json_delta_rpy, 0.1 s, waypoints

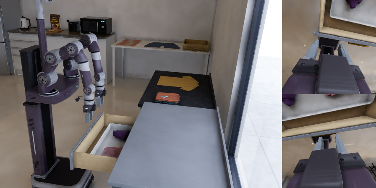R 350 -212 888, -4 0 -100, 1 -100 0, 40. L 341 54 890, 0 0 -100, 0 -100 0, 66. Base. Camera 957 -1729 1723, -15 92 -37, 98 18 4

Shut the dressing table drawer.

{"right": {"position": {"x": -1.1, "y": 0.2, "z": 0.4}, "rotation": {"roll": -0.2, "pitch": 0.0, "yaw": 0.0}}, "left": {"position": {"x": -0.9, "y": 0.1, "z": 0.4}}, "base": {"forward": -42.3, "left": -0.9, "turn_left": 0.1}}
